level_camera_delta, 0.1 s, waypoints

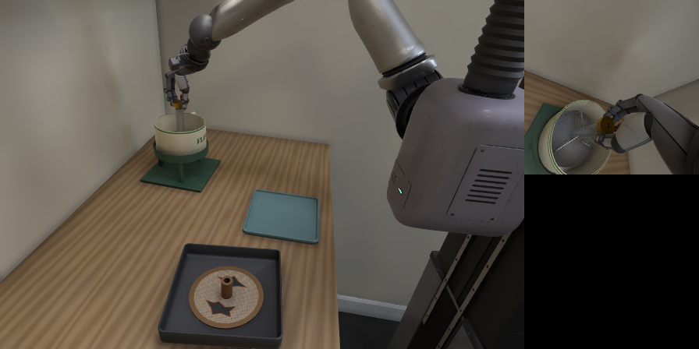R -189 295 802, 1 100 -1, -74 1 67, 23, tips 12 21 105, 20 56 105, 5 57 105, -8 35 48. Base. Camera 1359, 4 52 85, 100 -7 0

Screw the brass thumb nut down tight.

R500500500502593501485t501514496i498492498m500495498r499501499 B500500500
